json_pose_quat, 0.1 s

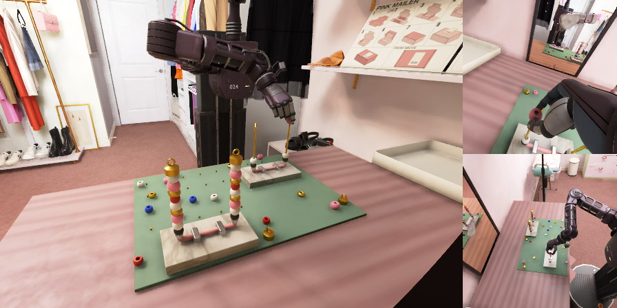R 467 -3 193, 7 42 -91, 98 -18 0, 9, tips 13 24 105, 13 54 105, 5 38 53, -9 35 48, -18 35 43. Base. Camera 992 -435 370, -83 38 -41, 41 91 1
{"arm": {"position": [0.467, -0.003, 0.193], "rotation": [0.139, -0.749, -0.627, -0.165], "gripper": 0.009, "thumb": [0.013, 0.024, 0.105], "index": [0.013, 0.054, 0.105], "middle": [0.005, 0.038, 0.053], "ring": [-0.009, 0.035, 0.048], "little": [-0.018, 0.035, 0.043]}, "base": [0.000, 0.000, 0.000]}

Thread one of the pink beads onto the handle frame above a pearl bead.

{"arm": {"position": [0.467, -0.003, 0.152], "gripper": 0.000, "thumb": [0.014, 0.032, 0.103], "index": [0.014, 0.046, 0.103], "ring": [-0.009, 0.035, 0.047]}}
